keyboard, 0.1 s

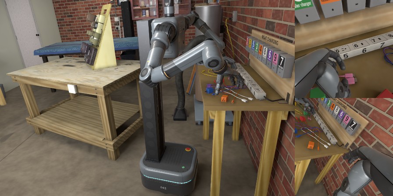R 349 380 944, 8 99 15, 89 -14 43, 96, tips 17 -13 122, 29 106 123, 6 107 125, -18 107 121. L 618 525 1638, -12 90 -41, -99 -9 11, 12, tips 17 -27 108, 26 -66 109, 6 -44 75, -13 -40 67. Base. Camera 1438, -3 39 92, 100 8 0

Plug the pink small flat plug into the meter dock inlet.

L> d1 f2
